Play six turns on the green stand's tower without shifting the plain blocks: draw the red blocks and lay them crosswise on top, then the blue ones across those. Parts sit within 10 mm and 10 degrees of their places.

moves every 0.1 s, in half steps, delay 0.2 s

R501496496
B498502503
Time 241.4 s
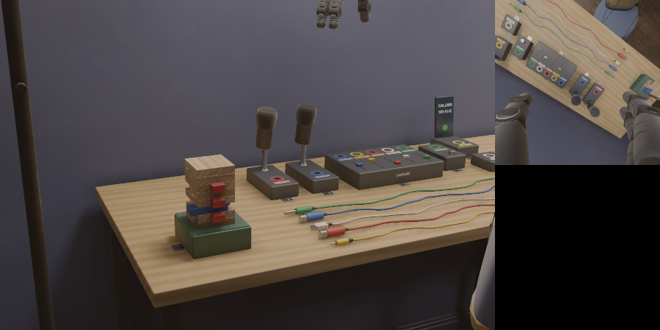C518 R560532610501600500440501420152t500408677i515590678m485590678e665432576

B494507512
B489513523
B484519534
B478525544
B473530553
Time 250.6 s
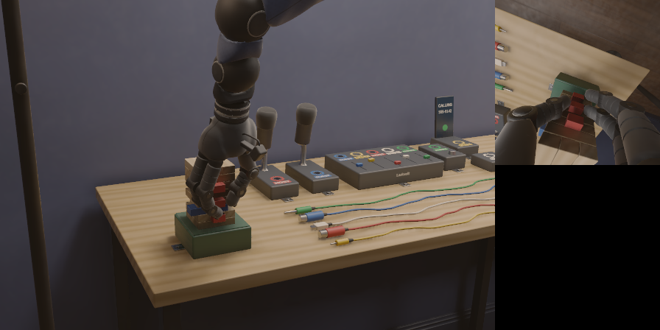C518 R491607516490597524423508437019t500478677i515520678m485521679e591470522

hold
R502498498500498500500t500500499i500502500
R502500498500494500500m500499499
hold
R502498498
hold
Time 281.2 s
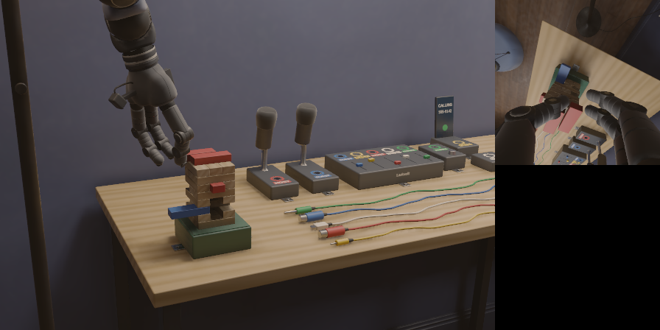C518 R466588528523596515428506569028t500474676i515524678m485524678e549461490

R511496465498464502500
R516498466498464502500
R518500467498464500500e521502520
R518500467498464500500e520506524
R522502471498464500500
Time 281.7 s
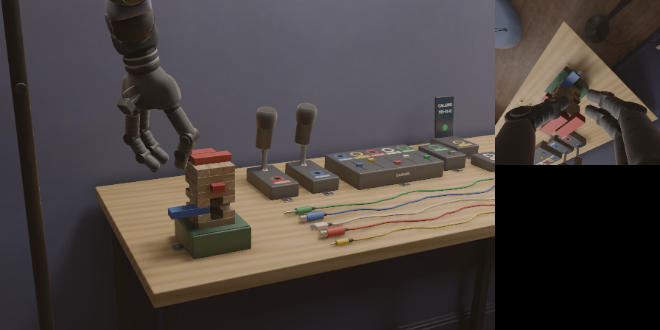C518 R468588518516596521408507538028t500474676i515524678m485524678e555456492

R526502472500464500500
R529502475500466500500
R533504478498466500500
R534506484500464500500
R535506488500464500500
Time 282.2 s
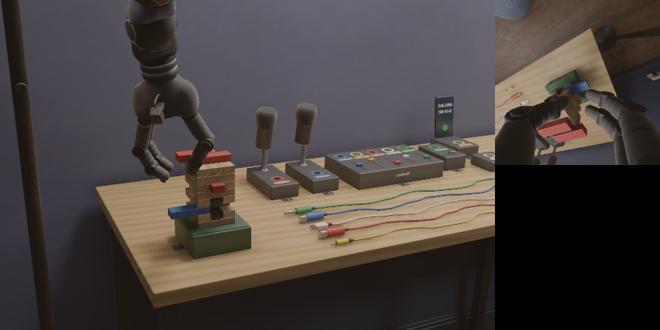C518 R473589512509596525401508508028t500474676i515524678m485524678e564452496

R537504489500464500500
R538506493500464500500
R535506496500464500500
R536506501500464500500e539500521
R536506505500466500500e541500522
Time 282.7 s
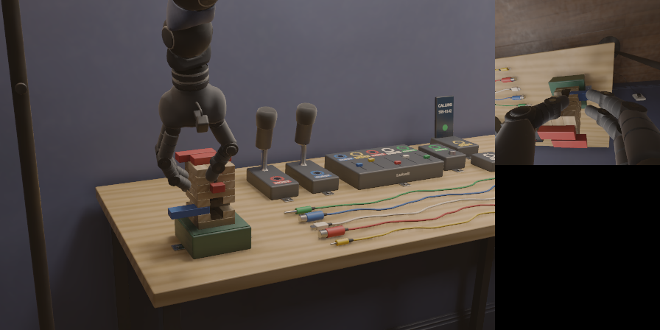C518 R482592509500596526404508473028t500474676i515524678m485524678e576450502

R533504508500466500500e542504526
R531504510500466500500e542506526
R527504507500472500500e533508520
R519502506500480500500e521508516
R510500502500490500500
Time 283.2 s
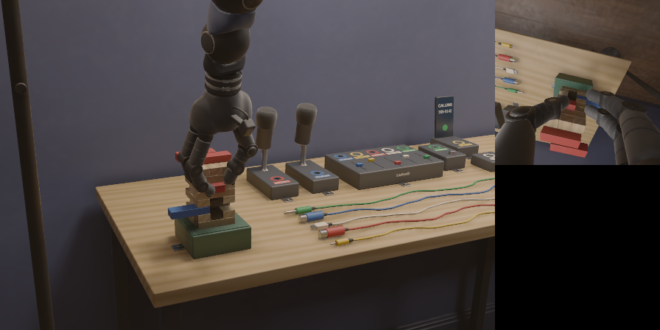C518 R491595512491596525419508441028t500474676i515524678m485524678e588449508

hold
hold
hold
hold
hold
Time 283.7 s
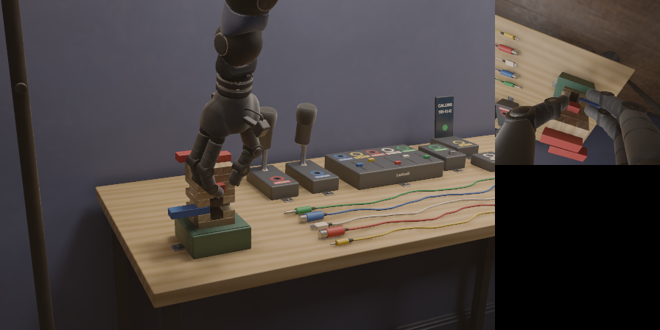C518 R492595512490597524422508438028t500474676i515524678m485524678e590449509

R502498500
R501502504
R500508508
R500512510
R500510510
R500508510t500502501i500498501m500498500
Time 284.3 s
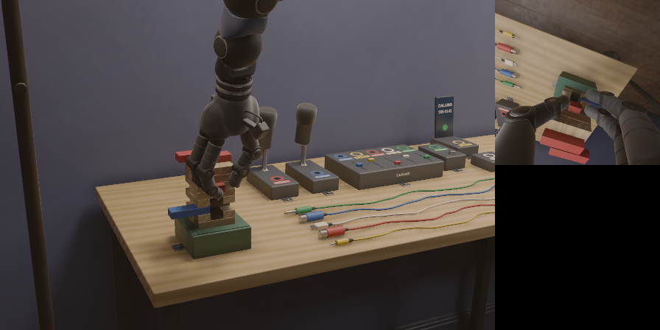C518 R492598514490597524422508438028t500474676i515524678m485524678e589451510

R499504508t500500501i500500501
R499502504t500502500i500498500
Rt500501500
hold
R502496498t500504500i500495500m500495500
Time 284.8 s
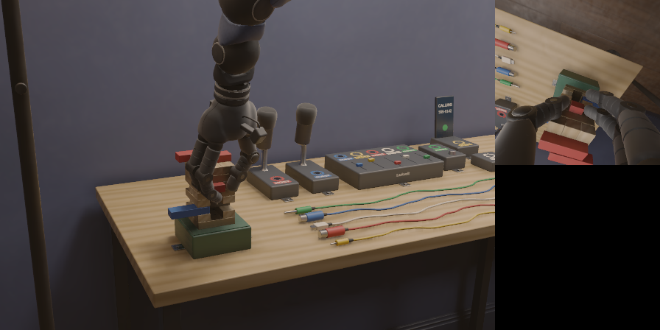C518 R491600516490597524422508438024t500476677i515523678m485522678e588452510

Rt500505500i500495500
Rt500505500i500495500m500499500
Rt500500499i500501499m500499499
Ri500502500
R502498498500498500500
R502500498500494498500
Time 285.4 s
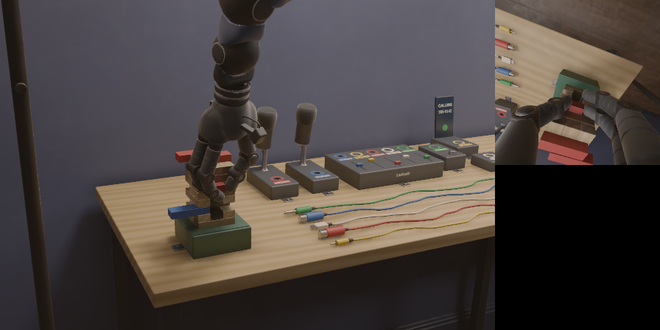C518 R491600516490597524422508438020t500478676i515519678m485521678e588452510

Rm500499500
hold
hold
R503496494
R505496493
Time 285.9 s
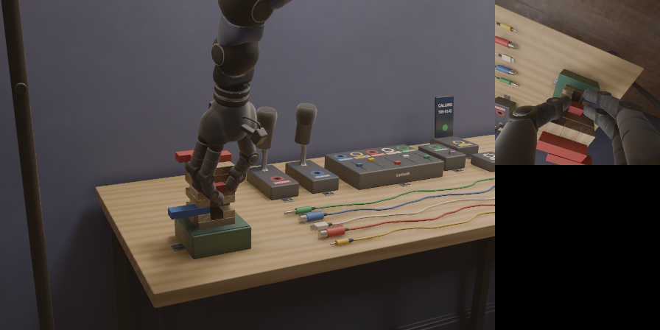C518 R491600516491597524424509436020t500477676i515520678m485521678e588452510

R507496487
R509496483
R510496478
R513498472
R514498470
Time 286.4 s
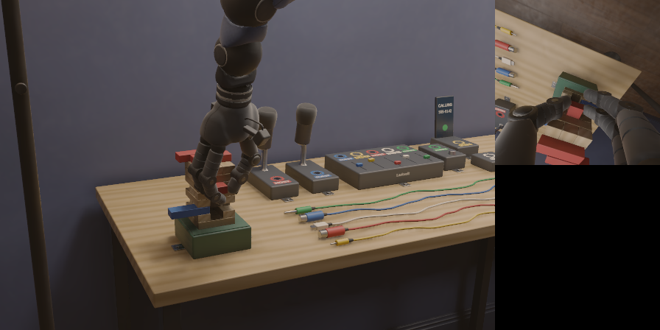C518 R493600513490597524424509436020t500477676i515520678m485521678e588452510

R514496470e497498495
R514496470e497496495
R513494472
R510496478
R507496485
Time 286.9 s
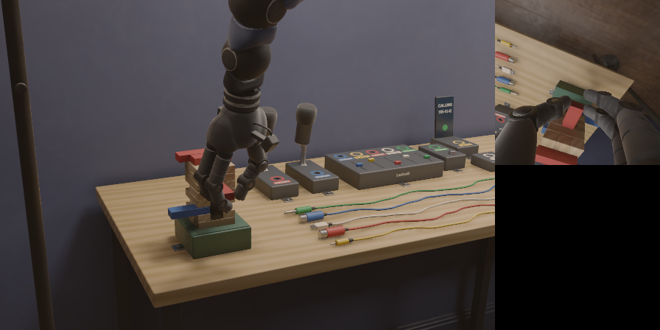C518 R496600505490597524424509436020t500477676i515520678m485521678e588450508

R505496493
hold
R503498496
hold
hold
